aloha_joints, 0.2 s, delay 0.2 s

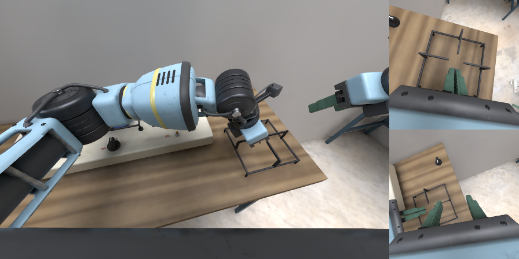R joints 123 76 -72 132 -98 87 51, 461 -324 177, 49 4 -87, 8 -100 0, 56. L joints 111 2 -83 95 -107 67 17, 447 -179 68, 13 -51 -85, -97 -25 0, 4. Torso joints 375. Base. Head 0 52. Camera 201 0 419, 62 0 -79, 0 -100 0
[1.940, 0.032, -1.452, 1.653, -1.862, 1.167, 0.305, 0.03, 2.148, 1.320, -1.264, 2.301, -1.718, 1.517, 0.895, 0.51, 0.375, 0.000, 0.000, 0.000, 0.002, 0.908]

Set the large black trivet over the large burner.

[1.986, 0.045, -1.434, 1.670, -1.821, 1.185, 0.321, 0.00, 2.149, 1.320, -1.263, 2.303, -1.718, 1.518, 0.896, 0.51, 0.374, 0.000, 0.000, 0.000, 0.005, 0.908]
